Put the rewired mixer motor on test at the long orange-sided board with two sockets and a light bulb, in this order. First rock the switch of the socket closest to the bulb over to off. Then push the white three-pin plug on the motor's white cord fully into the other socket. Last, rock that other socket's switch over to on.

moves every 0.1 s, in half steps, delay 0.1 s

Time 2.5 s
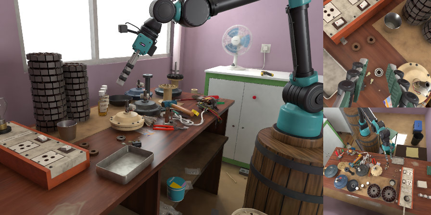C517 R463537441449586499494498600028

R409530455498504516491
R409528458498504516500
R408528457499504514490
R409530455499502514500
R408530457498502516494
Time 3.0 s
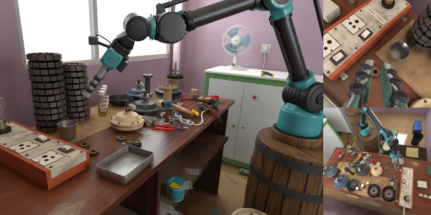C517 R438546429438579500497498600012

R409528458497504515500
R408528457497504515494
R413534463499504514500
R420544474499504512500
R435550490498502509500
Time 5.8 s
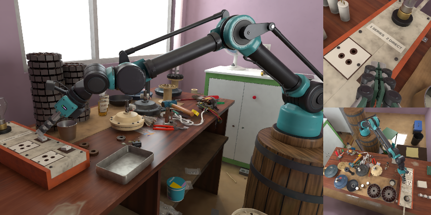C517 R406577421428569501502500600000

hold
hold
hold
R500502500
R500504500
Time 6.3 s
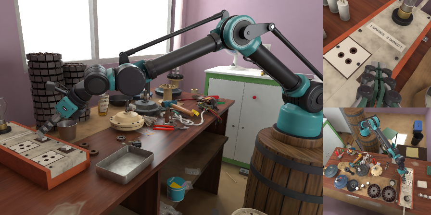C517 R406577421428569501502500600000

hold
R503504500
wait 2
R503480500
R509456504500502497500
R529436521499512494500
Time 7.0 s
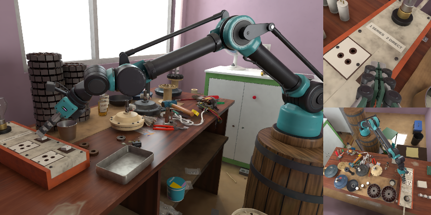C517 R406575421428569501502500600000

R549430541498522489510
R564430552498528486506
R570434557498532486507
R575436557498534486500
R576442558495534486500
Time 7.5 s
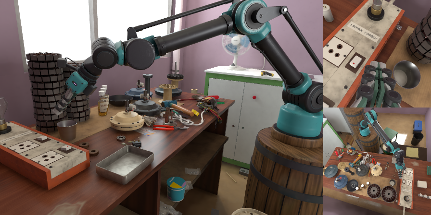C517 R419559431436576513521501598000

R577456561492534487500
R578470562491536488500
R578484562490536490500
R579494561488536489504
R579498561487536491500
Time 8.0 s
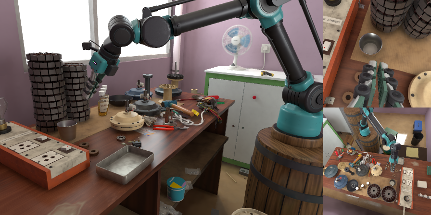C517 R440550447451584525551504586004

R578498560487536491500
R578498560487536491500
R578498560485536489500
R579498561485536489500
R579498561487536491503
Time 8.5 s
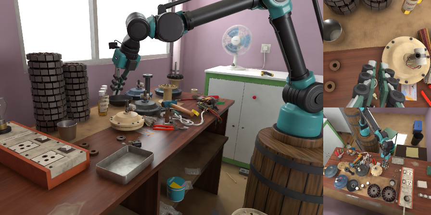C517 R463550465469591527579509561006

R578496560487536491500
R578496560487534491500
R578498560487534491500
R579498558484536491500
R578498560484536491500
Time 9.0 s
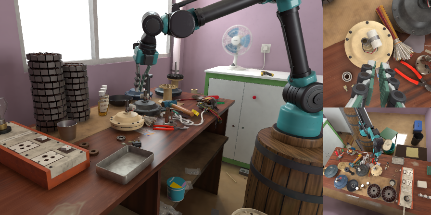C517 R484550480484596522595508532008

R578498560487536491500
R579498558487536491500
R579500558487534491500
R578510560487534491500
R578520560488534493500
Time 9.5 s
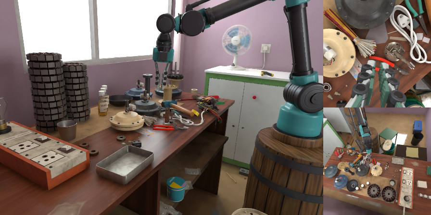C517 R505551496497599512600503498008

R577534557490532497500
R571544552490530500500
R560544544493526500500
R550536537494520501500
R537526527497516500500
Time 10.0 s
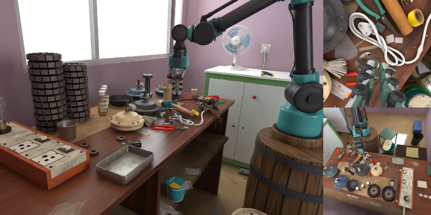C517 R523562510500600502596500471008

R527518520498510499500
R514508508498506499500
R506500502500502500500
hold
hold
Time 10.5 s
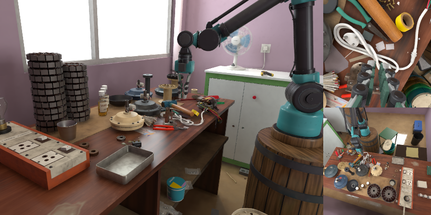C517 R528565514500600500593500464008

hold
hold
R501498498
R501498496
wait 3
R494514488
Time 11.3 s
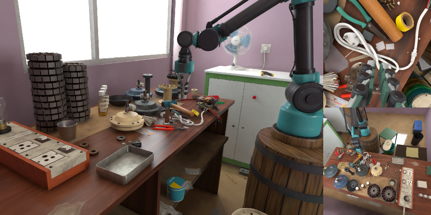C517 R528565514500600500594500465008

R486532475
R480544466
R478550462
R481548469
R487542478
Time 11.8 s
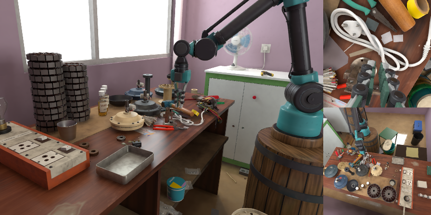C517 R523576506500600500594500465008

R494538488
R499538494500500500505
R501530498500502500500
R503522500500502500503
R506512502499504502500
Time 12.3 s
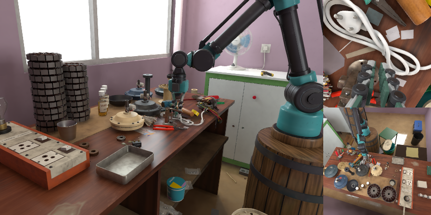C517 R522587504500600500593500464008

R506502505499506502500
R506498505500506500500
R506496505500506500500
R506496505500506500500
R508496503500506500500
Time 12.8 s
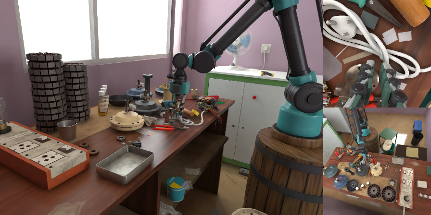C517 R523588506500600500591500459011

R506498502500506500500
R505498504500506500500
R506498505500506500500
R506496505500506500503
R506496505500506500500
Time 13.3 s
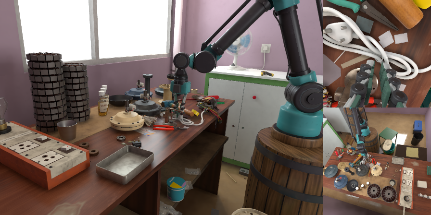C517 R524588507500600500588500453011

R508498503500506500500
R508498503500506500500
R505496504500506500500
R505496504500506500500
R508498503
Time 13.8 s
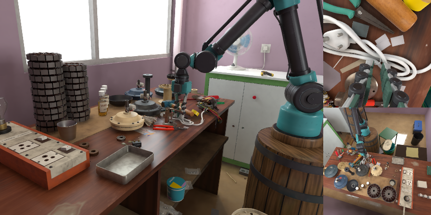C517 R526588508500600499586500449014

R506498502502502501500
hold
hold
R501500498
R501506498
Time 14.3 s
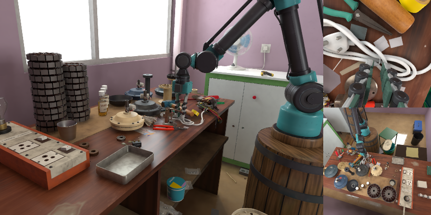C517 R526588509500600500585500448014

R501508498
R501506498
hold
R500502500500500500500
R500502500500500500486
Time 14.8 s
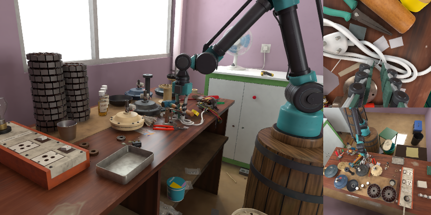C517 R526589508500600500585500448014

hold
hold
hold
hold
hold
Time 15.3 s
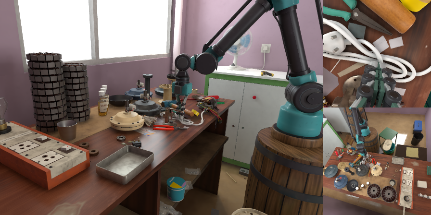C517 R526590508501600500585500447000

hold
hold
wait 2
R500486500
R500474500
R500468500500498500500
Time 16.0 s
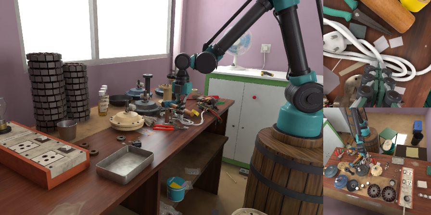C517 R526587508500600500585500448000

R501470498500494500500
R501478498500486500500
R500488497500478500500
R497492498500470500500
R497494498500466500500
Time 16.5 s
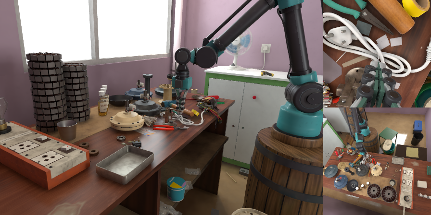C517 R526583508501600500591499459000

R497494498500464500500
R497494498500462500500
R498496496500462500500
R500498497499464502500
R498498499499464502500
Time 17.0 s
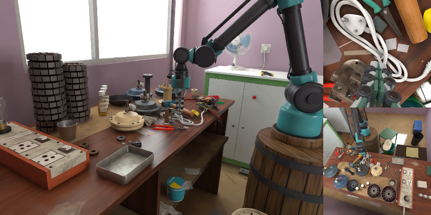C517 R524582508500600500600500496000

R498498499502462501500
R497500498502462501500
R497500498500462500500
R498500499500464500500
R498498499500464500500
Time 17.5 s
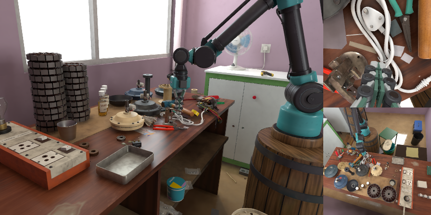C517 R523583508500600500595500531000

R498498496500462500500
R498500496500462500500
R498500499500466500500
R498498499500470500500
R498500499500476500500
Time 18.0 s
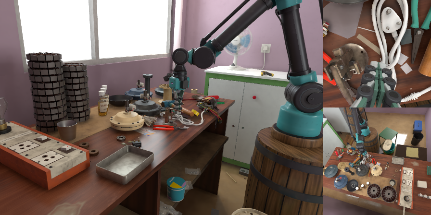C517 R522583507500600500579500561000

R498502499500482500500
R501512498500488500500
R501522498500494500500
R501526498
R503522500500500500514
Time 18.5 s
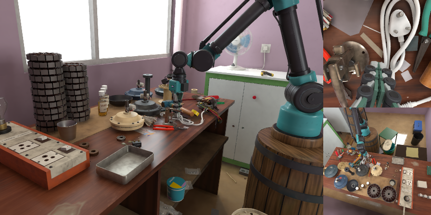C517 R522588507500600500573500568000

R503512500
hold
hold
hold
hold
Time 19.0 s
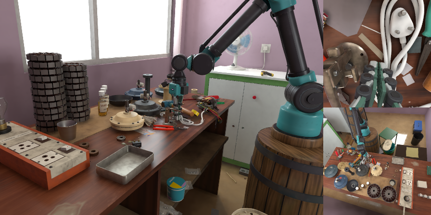C517 R522590507500600500573500568011

hold
hold
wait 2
R501474498
R499454502502498501506
R496450512502488504500
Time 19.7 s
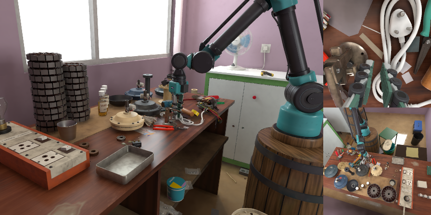C517 R522585507500600500573500569014

R492458524505478506513
R488472533507470510500
R484484538507466510520
R484490538507468510500
R486490537507470510507
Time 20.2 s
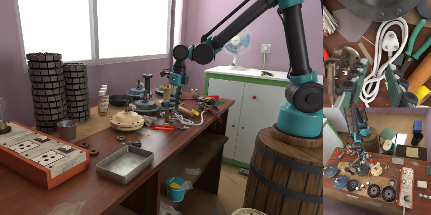C517 R518579516491600504552501585034

R488490531507472510500
R491492526506476509500
R494494518504484505500
R495494514503488502500
R498496506503494502500
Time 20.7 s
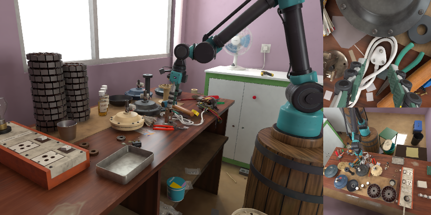C517 R516578523484599506534500594039

R502496501502498501503
R501496498500500500503
R501498498500500500503
R501498498502500501503
hold
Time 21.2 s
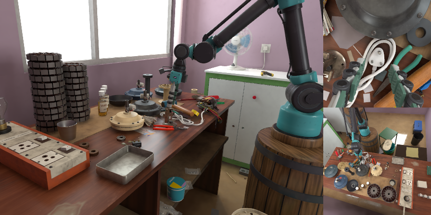C517 R515578523484598506533499594042

hold
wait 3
R504496498497508500497
R506496495497518500496
R506498492498526499500
R507498490497530498500
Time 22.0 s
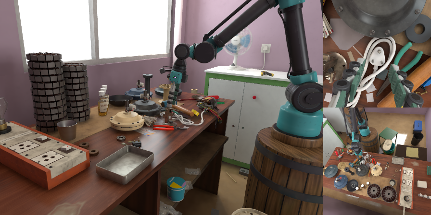C517 R516578522485599507544500590042

R510496490496534499500
R511496488496536499495
R509498487495538496500
R508498489495538496500
R510496490497536498500
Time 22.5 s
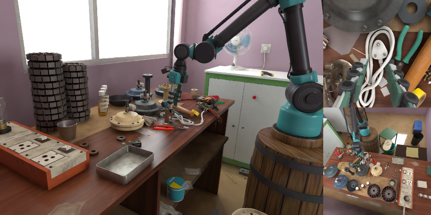C517 R518578520489599507572503570033

R510496490496536499496
R508496489496536499500
R509498487497536498500
R511498488497536498500
R510496490496536499495
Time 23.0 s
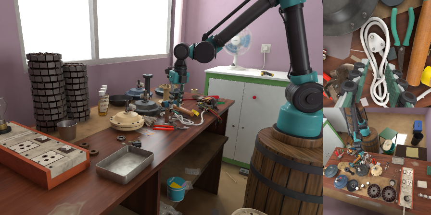C517 R520578517494600507591503541029

R508496489496536499500
R509498487496538499500
R511498488495538496500
R510496490495536496496
R508496489496536499500
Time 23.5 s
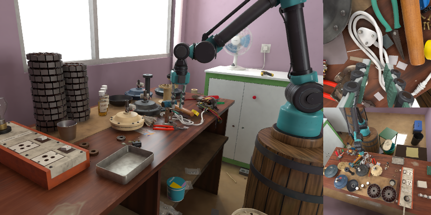C517 R522578514497600505599502510022

R510498490496536499500
R510498490497536498500
R508496489497534498497
R507496490496528499500
R508498493497524500500
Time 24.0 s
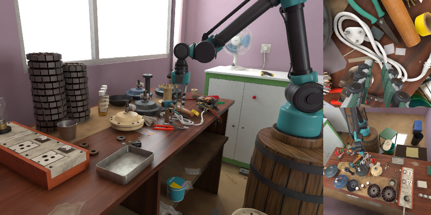C517 R524578511500600501597501475017

R506498495498518499500
R504496495498512499500
R502496497
R503498500500502500500
hold
